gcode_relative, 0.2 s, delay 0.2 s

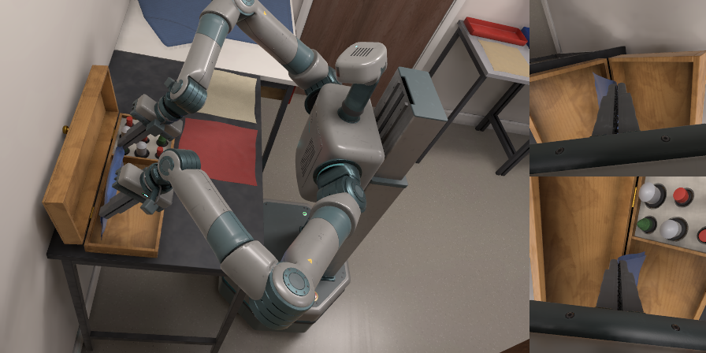R 669 105 135, 60 0 -80, -80 0 -60, 3. L 669 329 134, 60 0 -80, 80 -1 60, 3. Base. Camera 510 915 1054, -19 -62 -76, -97 2 23

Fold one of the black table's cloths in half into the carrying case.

T1 G91 G1 X0.0 Y0.0 Z0.0 A0.0 B0.0 C0.0 S2.1
T2 G91 G1 X0.0 Y0.0 Z0.0 A0.0 B0.0 C0.0 S3.0
